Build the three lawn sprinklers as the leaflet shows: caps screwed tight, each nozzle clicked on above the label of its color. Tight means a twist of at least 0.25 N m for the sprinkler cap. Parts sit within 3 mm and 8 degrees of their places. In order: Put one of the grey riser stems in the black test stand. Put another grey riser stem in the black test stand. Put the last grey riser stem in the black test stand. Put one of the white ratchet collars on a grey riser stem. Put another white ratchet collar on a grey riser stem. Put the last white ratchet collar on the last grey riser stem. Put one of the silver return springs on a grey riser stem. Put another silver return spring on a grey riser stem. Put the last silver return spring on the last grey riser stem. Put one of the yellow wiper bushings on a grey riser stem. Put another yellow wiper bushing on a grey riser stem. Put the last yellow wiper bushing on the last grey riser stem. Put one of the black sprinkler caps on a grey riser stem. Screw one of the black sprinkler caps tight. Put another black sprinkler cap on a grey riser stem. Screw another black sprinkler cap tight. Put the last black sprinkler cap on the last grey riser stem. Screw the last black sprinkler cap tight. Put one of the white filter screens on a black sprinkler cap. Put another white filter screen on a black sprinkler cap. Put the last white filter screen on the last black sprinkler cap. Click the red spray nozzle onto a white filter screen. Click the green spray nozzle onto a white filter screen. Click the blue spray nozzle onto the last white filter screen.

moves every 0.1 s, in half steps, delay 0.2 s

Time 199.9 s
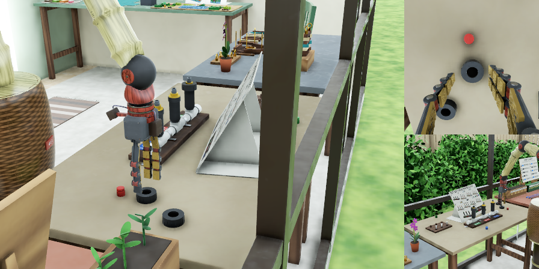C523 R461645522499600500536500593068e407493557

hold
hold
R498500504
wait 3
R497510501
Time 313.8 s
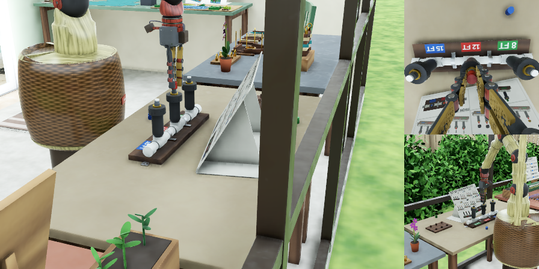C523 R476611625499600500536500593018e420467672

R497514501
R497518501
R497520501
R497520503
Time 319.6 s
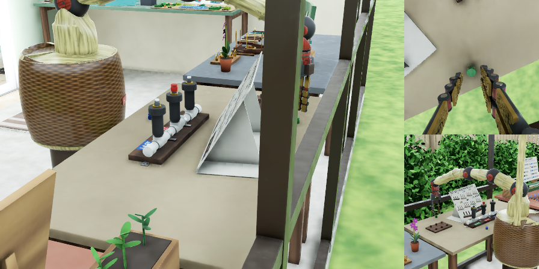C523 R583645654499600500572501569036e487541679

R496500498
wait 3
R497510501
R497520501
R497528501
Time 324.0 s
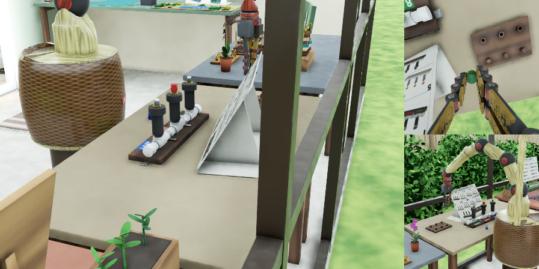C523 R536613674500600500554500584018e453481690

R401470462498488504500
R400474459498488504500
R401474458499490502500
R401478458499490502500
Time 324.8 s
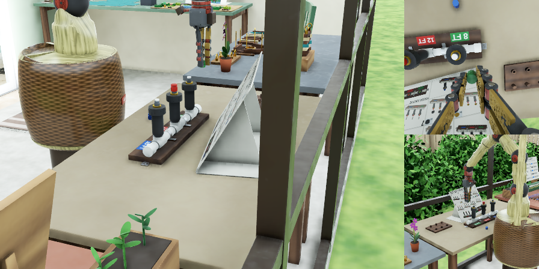C523 R495602658500600501540499592018e422463688

R469502487499494502500
R483504493
hold
R498500499
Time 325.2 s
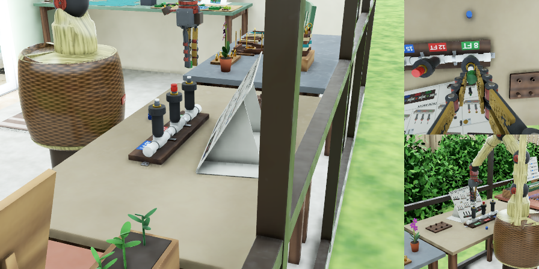C523 R487602655499600500536500593018e418462687

hold
R497502501
R497512501
R498522499
R498528499
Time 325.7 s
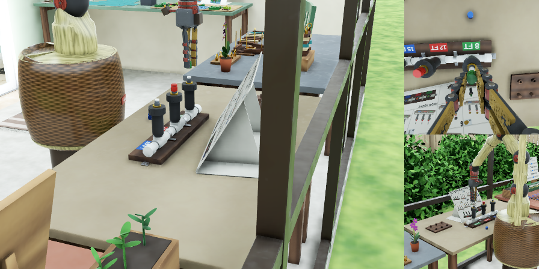C523 R487603655499600500536500593018e419462687

R497526501
R497522501
R497518501
R498512499
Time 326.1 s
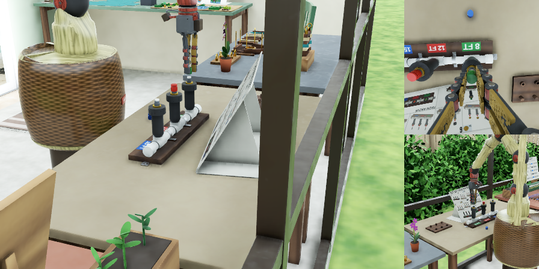C523 R487608655499600500536500593018e422464686

R500506500
R498504499
R497504501
R497504501
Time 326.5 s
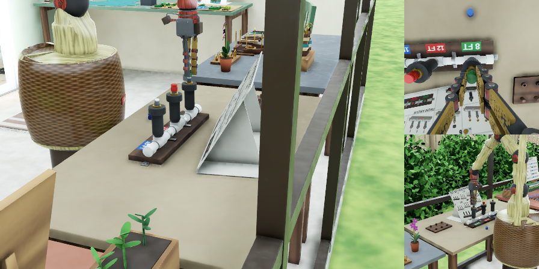C523 R487610654499600500536500593018e423465685

R497504501
R497506501
R497508501
hold
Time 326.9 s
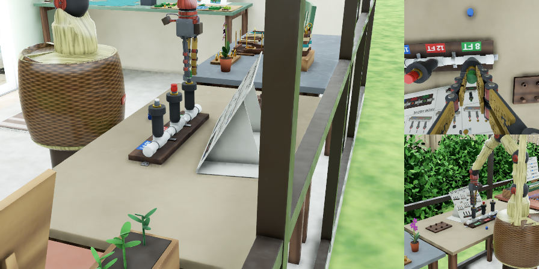C523 R487610654499600500536500593018e423465685

hold
R497502501
R497494501500498500500
R497484501
R497476501
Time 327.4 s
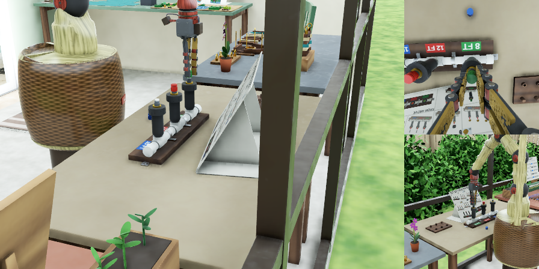C523 R487610654499600500536500593018e422465685

R498474499
R498476499
R497482501
R497490501
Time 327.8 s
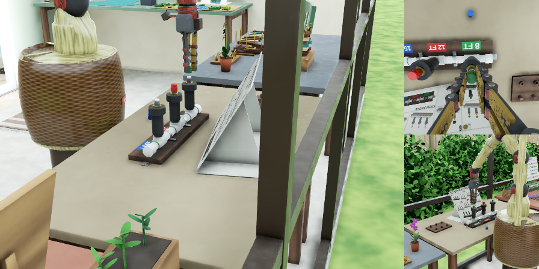C523 R487605654500600500535500594018e419463687

R498496499
hold
hold
hold
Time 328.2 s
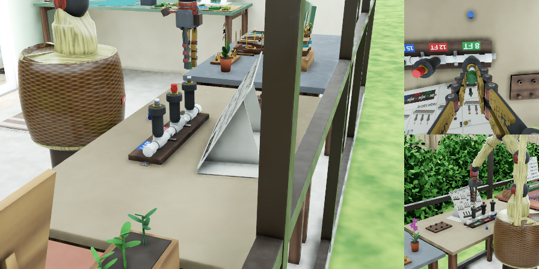C523 R487603654499600500535500594018e419462687

R498508504
R498518504
R497526501
R498526499
R497522501
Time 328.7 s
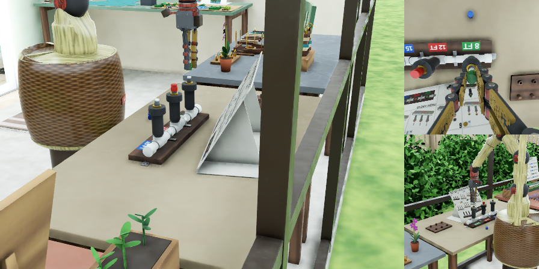C523 R487606655499600500535500594018e420463686

R497516501
R497510501
R498506499
R498504499
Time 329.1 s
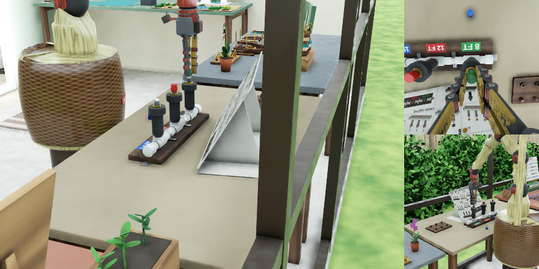C523 R487609655499600500535500594018e422465686

R500504500
R499504502
R497504501
R497504501
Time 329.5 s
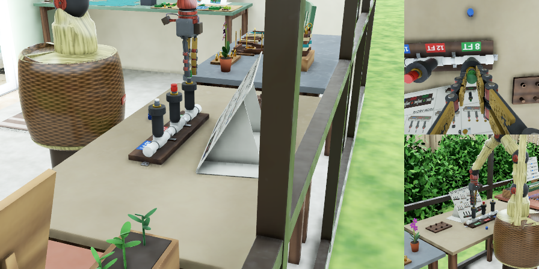C523 R487610655499600500535500594018e423465685

R497504501
R497504501
hold
hold
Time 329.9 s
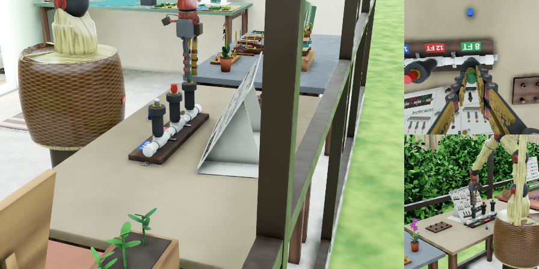C523 R487611655499600500535500594018e423465685

hold
hold
hold
hold
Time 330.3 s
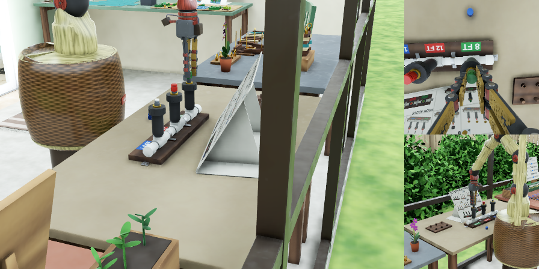C523 R487611655499600500535500594018e423465685

R498506499
R498510499
R497512501
R497514501
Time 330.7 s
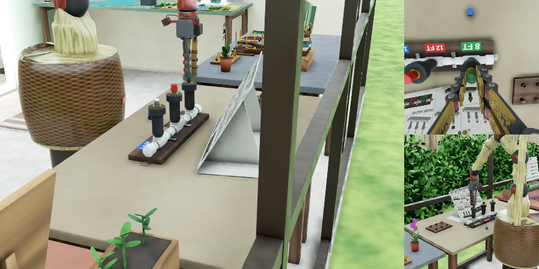C523 R487611655499600500535500594018e423466685

R497518501
R496520500
R496520500
R497516501
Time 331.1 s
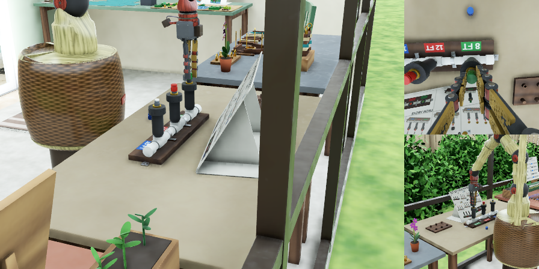C523 R487613655499600500535500594018e424466684

R497516503
hold
hold
R495508502
